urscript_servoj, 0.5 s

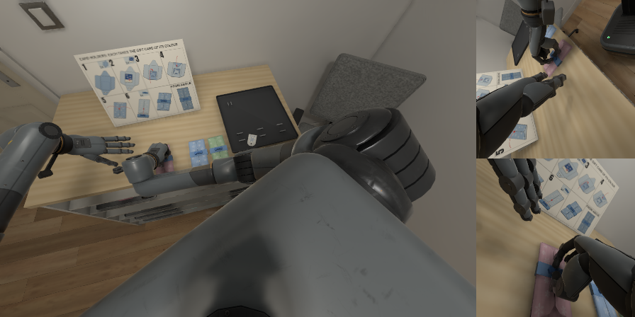R joints 31 1 -60 66 -14 -88 103, 561 20 871, 9 -4 -100, 79 -61 9, 0, tips 16 34 108, 25 55 109, 6 45 63, -14 43 56. L joints 49 43 -51 73 83 -62 -84, 667 192 946, 38 16 -91, 22 94 25, 48, tips 71 -87 87, 34 -146 92, 6 -157 97, -22 -148 92. Torso joints 795. Base. Camera 100 -38 1529, 36 -28 -89, -61 -79 0
servoj([0.5454, 0.0196, -1.0390, 1.1566, -0.2488, -1.5288, 1.8061]) # right
rq_move(255) # right
set_thumb([0.016, 0.034, 0.108]) # right
set_index([0.025, 0.055, 0.109]) # right
set_middle([0.006, 0.045, 0.063]) # right
set_ring([-0.014, 0.043, 0.056]) # right
servoj([0.8588, 0.7456, -0.8972, 1.2748, 1.4455, -1.0812, -1.4645]) # left
rq_move(129) # left
set_thumb([0.071, -0.087, 0.087]) # left
set_index([0.034, -0.146, 0.092]) # left
set_middle([0.006, -0.157, 0.097]) # left
set_ring([-0.022, -0.148, 0.092]) # left
set_torso([0.795])
set_base([0.000, 0.000, 0.0000])

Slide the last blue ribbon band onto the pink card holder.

servoj([0.5445, 0.0199, -1.0403, 1.1530, -0.2492, -1.5255, 1.8078]) # right
rq_move(210) # right
set_thumb([0.017, 0.020, 0.108]) # right
set_index([0.026, 0.067, 0.109]) # right
set_middle([0.006, 0.043, 0.071]) # right
set_ring([-0.014, 0.042, 0.062]) # right
servoj([0.8598, 0.7464, -0.8970, 1.2745, 1.4454, -1.0832, -1.4631]) # left
set_middle([0.006, -0.156, 0.098]) # left
set_base([0.000, 0.000, -0.0004])
